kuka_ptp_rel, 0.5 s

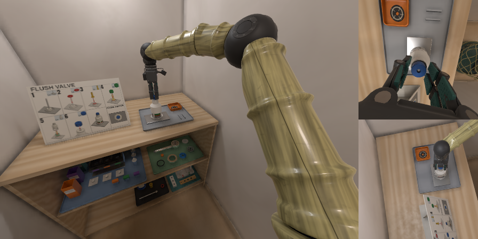R joints 130 2 49 63 143 82 128, 857 90 174, 0 0 -100, -100 -6 0, 43. Torso joints 402. Base. Camera 140 -8 451, 84 -7 -55, -8 -100 0

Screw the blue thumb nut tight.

PTP_REL {A1 -4.79, A2 3.39, A3 10.15, A4 0.02, A5 -10.11, A6 4.02, A7 -52.59}
